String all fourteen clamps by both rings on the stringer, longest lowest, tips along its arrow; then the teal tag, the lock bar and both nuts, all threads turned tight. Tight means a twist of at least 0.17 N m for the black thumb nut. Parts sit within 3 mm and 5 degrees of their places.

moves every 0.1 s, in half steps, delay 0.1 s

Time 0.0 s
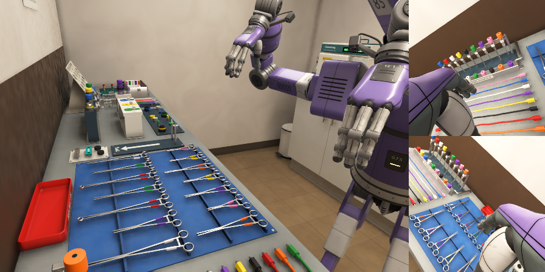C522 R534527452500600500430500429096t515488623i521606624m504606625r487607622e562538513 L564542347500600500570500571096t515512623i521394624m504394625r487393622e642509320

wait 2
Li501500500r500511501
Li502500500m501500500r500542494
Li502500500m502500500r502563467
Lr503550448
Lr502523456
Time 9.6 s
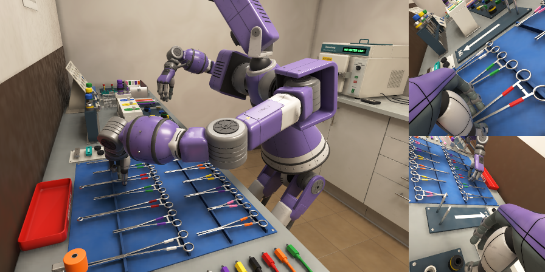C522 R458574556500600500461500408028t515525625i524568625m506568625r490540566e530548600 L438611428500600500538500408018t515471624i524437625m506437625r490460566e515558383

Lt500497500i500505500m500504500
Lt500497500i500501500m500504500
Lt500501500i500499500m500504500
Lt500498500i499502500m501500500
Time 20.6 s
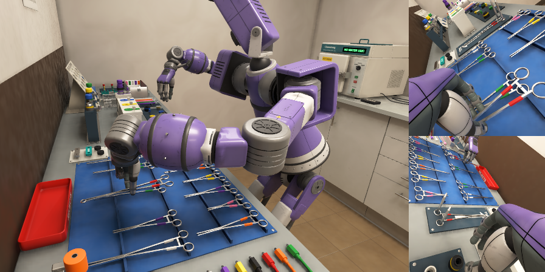C522 R458574556500600500461500408028t515525625i524568625m506568625r490540566e530548600 L453600404500600499539500408012t515469624i523440625m506443625r490459558e532552368

L493478605t500490497m500506497r500499498e470490518
L493474605e465488524
L493476603e461490529
L493478605e460486532
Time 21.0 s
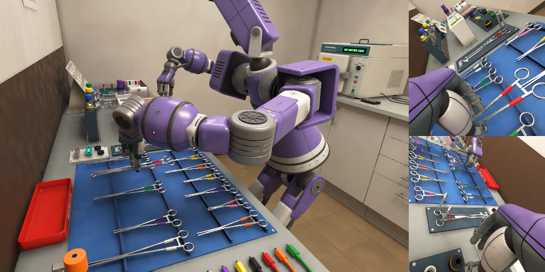C522 R458574556500600500461500408028t515525625i524568625m506568625r490540566e530548600 L451595425500600499539499408012t515469624i523440625m506443625r490458556e525549371

L493478605
L493476603
L493478603
L491478606502502499500e452482553
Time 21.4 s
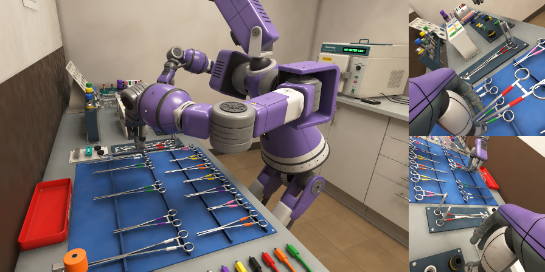C522 R458574556500600500461500408028t515525625i524568625m506568625r490540566e530548600 L450590448500600499539499408012t515469624i523441625m506443625r490458556e516547379

L491476604
L493476603
L495476602
L493478603e462478571
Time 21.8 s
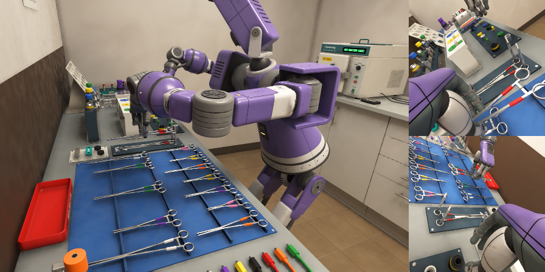C522 R458574556500600500461500408028t515525625i524568625m506568625r490540566e530549600 L448585469501600500538500407012t515469624i523441625m506443625r490458556e506543391

L492480607e462478579
L491488606e467484582
L493496605e473492582
L493502597i500504499r500499500e479494580
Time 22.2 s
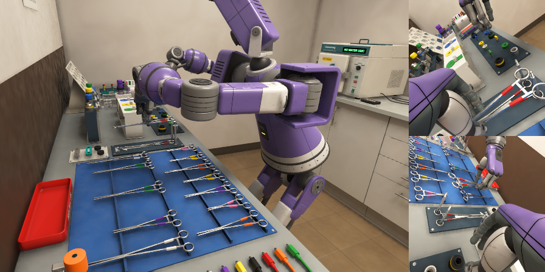C522 R458574556500600500461500408028t515525625i524568625m506568625r490540566e530548600 L446582492501600500538499407012t515469624i523441625m506443625r490458556e498539408

L496516575
L497526543501500502500
L499520517
hold
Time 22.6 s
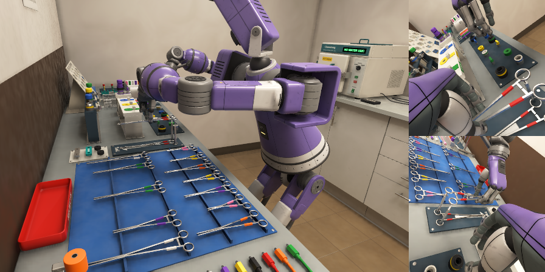C522 R458574556500600500462500408028t515525625i524568625m506568625r490540566e530548600 L445586505500600500538500407012t515469624i524440625m506443625r490457556e495540421

L500500500
hold
L499502498
L499514498
L501528496
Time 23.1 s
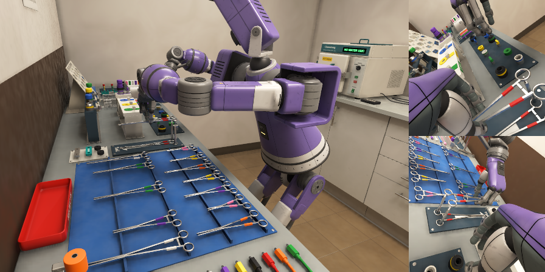C522 R458574556500600500461500408028t515525625i524568625m506568625r490540566e530548600 L445586505500600500538500407012t515469624i524440625m506443625r490457556e495540422

L501538497
L501538497
L500524500
hold
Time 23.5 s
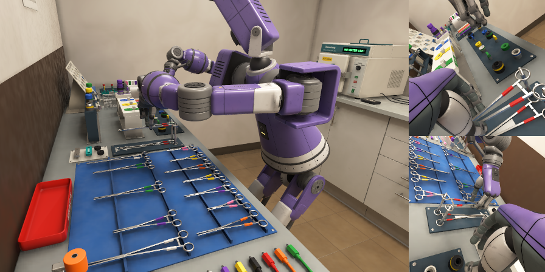C522 R458574556500600500461500408028t515525625i524568625m506568625r490540566e530548600 L446593505500600500538500407012t515469624i524440625m506443625r490457556e495545421

L500500500
hold
L500504500
L500522500
L501544502500502500500
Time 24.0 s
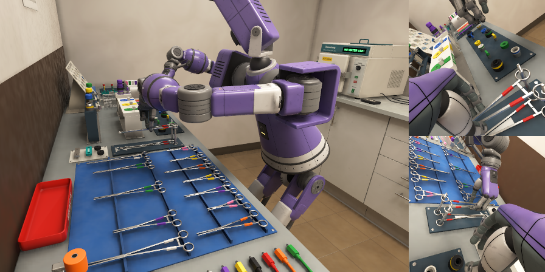C522 R458574556500600500461500408028t515525625i524568625m506568625r490540566e530548600 L445595505500600500538500407012t515469624i524440625m506443625r490457556e495545421

L501560502500504500500
L499564503e502530508
L499554503501502502500
L501542502501502502500
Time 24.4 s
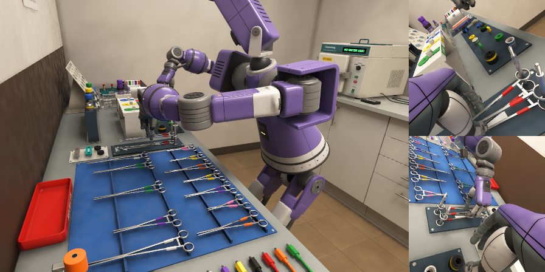C522 R458574556500600500461500408028t515525625i524568625m506568625r490540566e530548600 L445606505500600500536500407012t515469624i524440625m506443625r490457556e496552422

L501524502
hold
hold
Lt499492498i499503500m500505498
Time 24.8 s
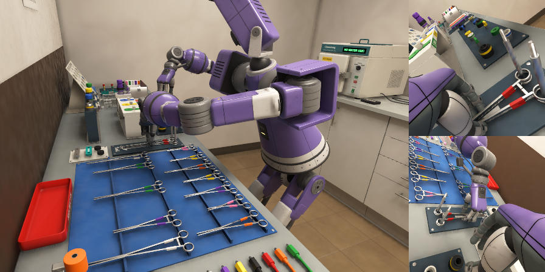C522 R458574556500600500461500408028t515525625i524568625m506568625r490540566e530548600 L445611506499600500535501406012t515469624i524441625m506443625r490457556e496555423

Lt500497500i500501500m500502500
Lt500501500i500499500m500499500
Lt500502500
Li500498499m500498499
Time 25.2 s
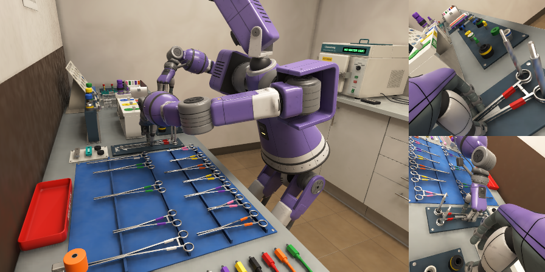C522 R458574556500600500461500408028t515525625i524568625m506568625r490540566e530548600 L445611506499600500535501406013t515469625i524440626m506442626r490457556e496555423

Lt500503500i500498500m500498500
Lt500507500i500494500m500493500r500501502
Lt500510500i500492500m500490500r500501505
Lt500510500r500503506
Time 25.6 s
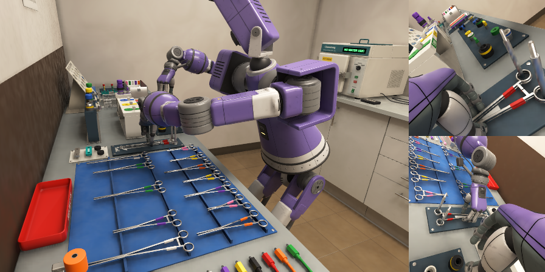C522 R458574556500600500461500408028t515525625i524568625m506568625r490540566e530548600 L445611506499600500535501406019t515472624i524437625m506438625r490457556e496555423

Lt500507500r500502506
Lt500505500r500501505
Lt500502500
L500496500r500500502
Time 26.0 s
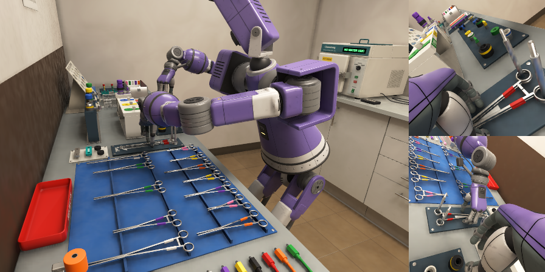C522 R458574556500600500461500408028t515525625i524568625m506568625r490540566e530548600 L445611506499600500535501406035t515481624i524430625m506430625r490460564e496555423

L500472500t500499500
L496450495t501494500i499502500m500502499
L487448471t501489499i499504500m500504499r500500497
L473462441t500496500i500499500m500499500r500500501
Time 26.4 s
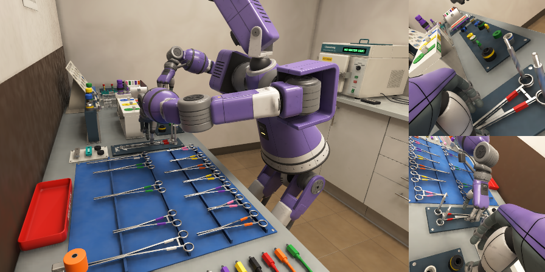C522 R458574556500600500461500408028t515525625i524568625m506568625r490540566e530548600 L445606505499600500535501406034t515480624i524430625m506431625r490460566e496552422

L464480419499498498500t500498500i500501500m500500501r500500501
L459494410499496498500t500503501i500498500m500498501e508496460
L458500406i500499500m500499500
L456502407500498500500
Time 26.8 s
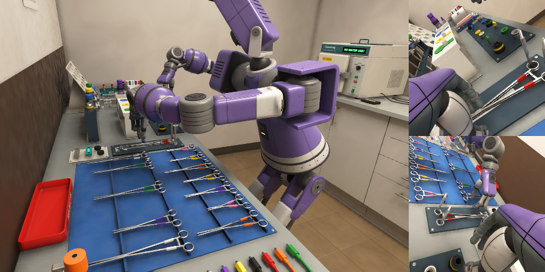C522 R458574556500600500461500408028t515525625i524568625m506568625r490540566e530548600 L438601490500600500537500407028t515475624i523432625m506431625r490460566e497550414

L458510408500498500500
L460518412
L471528434500498500500
L484530461
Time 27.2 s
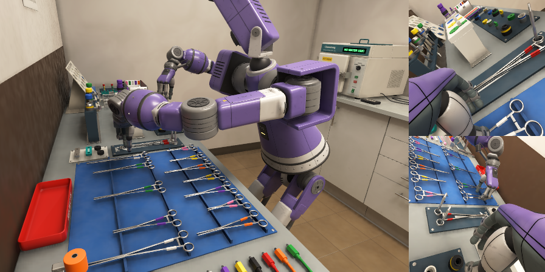C522 R458574556500600500461500408028t515525625i524568625m506568625r490540566e530548600 L430603471500600500538501407031t515477625i523430625m506430625r490460566e499553409

L493522483
L496508495
hold
hold
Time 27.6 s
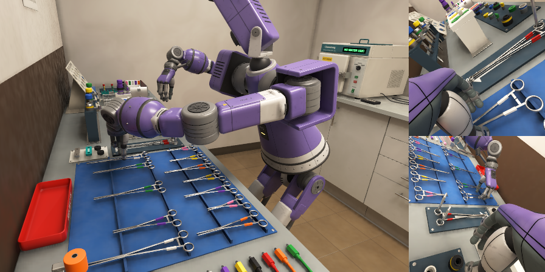C522 R458574556500600500461500408028t515525625i524568625m506568625r490540566e530548600 L427607466500600501538501408031t515477625i523430625m506430625r490460566e499555409

L500516500t500496500i500502500m500502500
L500528500497498499500t500494500i500504500m500505500
L500524500
Lt500495500i500504500m500505500
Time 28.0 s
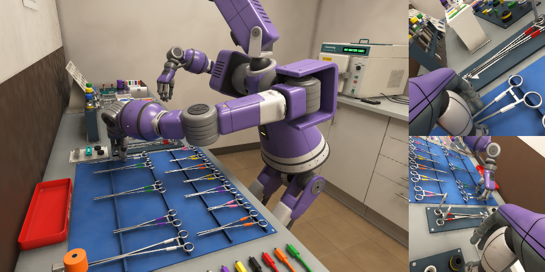C522 R458574556500600500461500408028t515525625i524568625m506568625r490540566e530548600 L427611465500600499539499408024t515472625i523433625m506433625r490460566e499557410

Lt500495500i500504500m500505500
Li500504500m500505500
Lt499495500i500504500m500505500
Lt500498499i500501500m500501500
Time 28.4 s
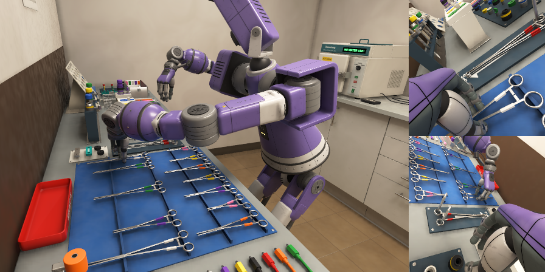C522 R458574556500600500461500408028t515525625i524568625m506568625r490540566e530548600 L427611465500600499539499408015t515468625i524437625m506439626r490460566e499557410

Lt500493498i500502499m500502499r500500499
Lt501489496i499503498m500503497r500500497
Li499504499m500504498
Lt501490497i499505499m499505498r500500497
Lr500500497
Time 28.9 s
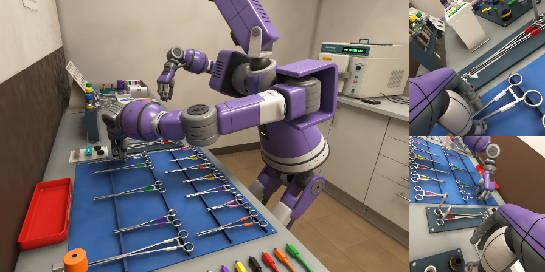C522 R458574556500600500461500408028t515525625i524568625m506568625r490540566e530548600 L427611465500600499539499408014t515466624i523437625m507438625r490460563e499557410

hold
L500496500r500500497
L501474502e498480494
L502448508m500505498r500499497e497466490
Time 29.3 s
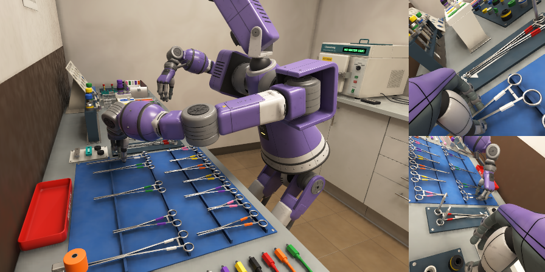C522 R458574556500600500461500408028t515525625i524568625m506568625r490540566e530548600 L427611465500600499539499408013t515466624i523437625m506439625r490460560e499557410

L515432527e497462490
L525434545502502499500e498466494
L531436559r500499499e496464499
L536440568
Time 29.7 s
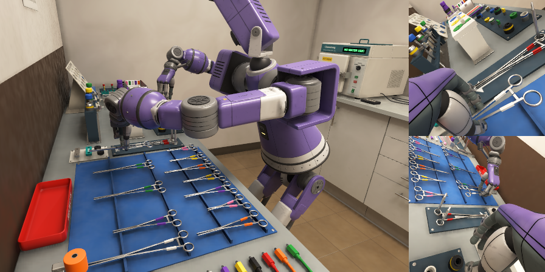C522 R458574556500600500461500408028t515525625i524568625m506568625r490540566e530548600 L430599470500600500539500408013t515466624i523437625m506439625r490459557e499550408

L539442571
L539444571r500499499
L543454577502502499500
L544466580
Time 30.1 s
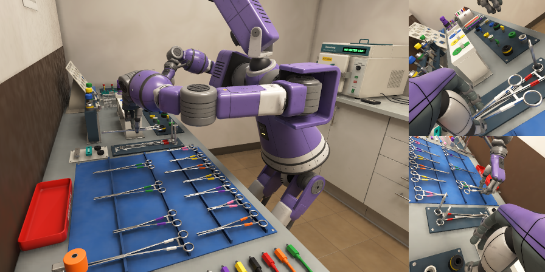C522 R458574556500600500461500408028t515525625i524568625m506568625r490540566e530549600 L438587485500600500538500408013t515466624i523437625m506439625r490458556e497542411

L545484582e492478534
L542498579e493482536
L530516555
L519526534
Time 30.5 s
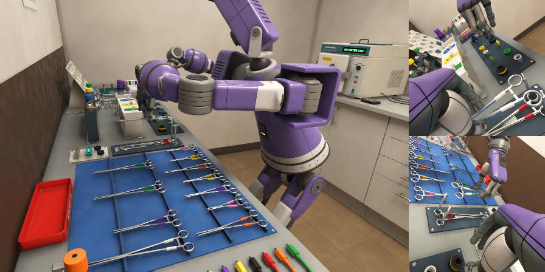C522 R458574556500600500461500408028t515525625i524568625m506568625r490540566e530549600 L447582502500600500538500407013t515466624i523437625m506439625r490457556e496538417

L506520513
hold
hold
hold
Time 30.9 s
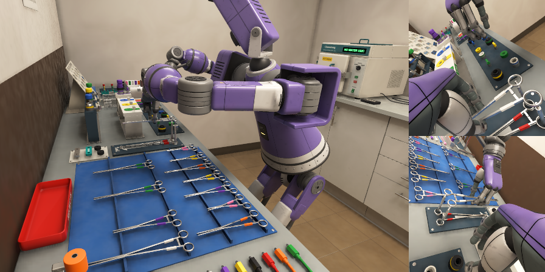C522 R457574556500600500461500408028t515525625i524568625m506568625r490540566e530549600 L449586506501600501538500407013t515466624i523437625m506439625r490457556e495539420

L499514498
L499528498
L499536498
L500534500
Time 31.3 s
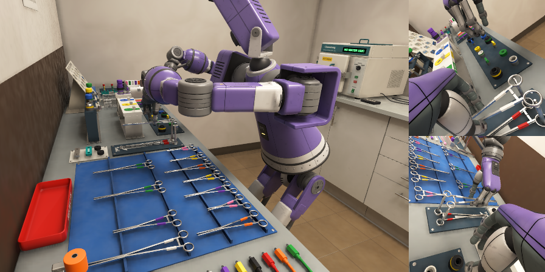C522 R458574556500600500461500408028t515525625i524568625m506568625r490540566e530549600 L449589506501600501538500407013t515466624i523437625m506439625r490457556e495541420

L502522499
Lt500491498i500506498
L500500500
hold
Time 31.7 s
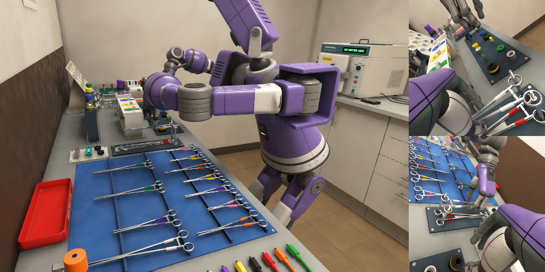C522 R458574556500600500461500408028t515525625i524568625m506568625r490540566e530549600 L449594506500600501538500407013t515467624i523437625m506439625r490457556e495544419

L500504500
L500522500
L500542500502502499500
L499556503501502497500e504532505
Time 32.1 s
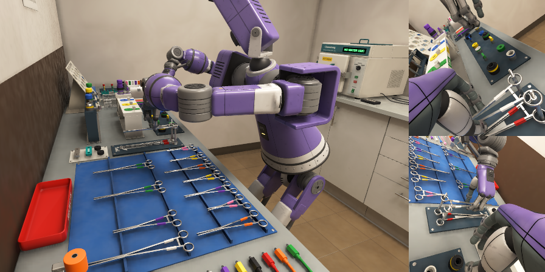C522 R458574556500600500461500408028t515525625i524568625m506568625r490540566e530549600 L449595506500600501538500407013t515467625i524438625m506439625r490457556e495545420

L498562501501502497500e504536507
L498556501e504540507
L500542500502500499500e506542505
L500522500502500499500e505528503
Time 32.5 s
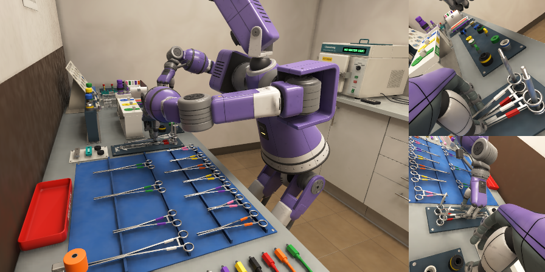C522 R458574556500600500462500408028t515525625i524568625m506568625r490540566e530548600 L449607506502600502536501407013t515467625i524438625m506439625r490457556e496553421

hold
hold
hold
Lt500495498i499503499m500502499
Lt499500500i500501500m500501500
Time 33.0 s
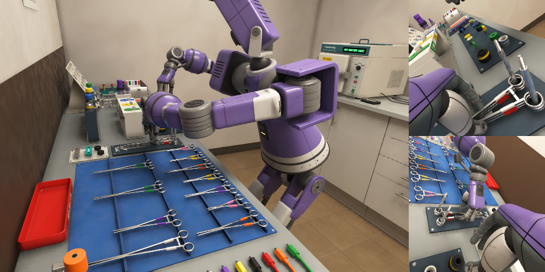C522 R458574556500600500461500408028t515525625i524568625m506568625r490540566e530548600 L449610506502600503536502407013t515467625i524438625m506440625r490457556e497556421

Lt500501500i500499500m500499500
Lt500501500i500498500m500498500
Lt500502500i500497500m500497500
Lt500503500i500497500m500497500
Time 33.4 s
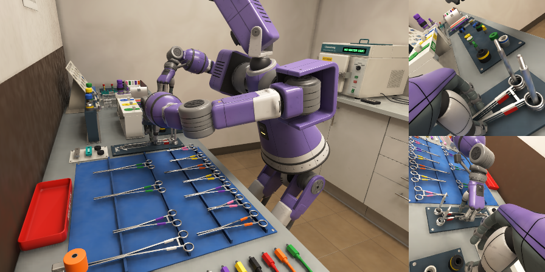C522 R458574556500600500461500408028t515525625i524568625m506568625r490540566e530548600 L449610506502600503536502407017t515469625i524436625m506438625r490457556e497556421

Lt500508500i500494500m500493500r500501504
Lt500506499i500496500r500502506
Lr500503507
Lt500501500r500501505
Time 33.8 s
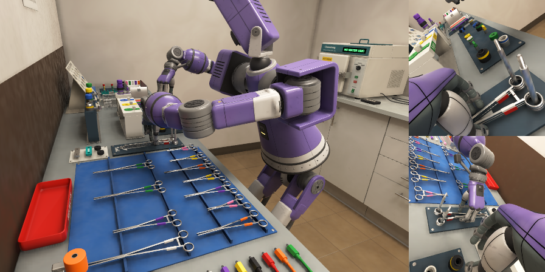C522 R458574556500600500461500408028t515525625i524568625m506568625r490540566e530548600 L449610506502600503536502407029t515475625i524431625m506432625r490458559e497556421

Lr500500504
hold
L500486500
L499458498
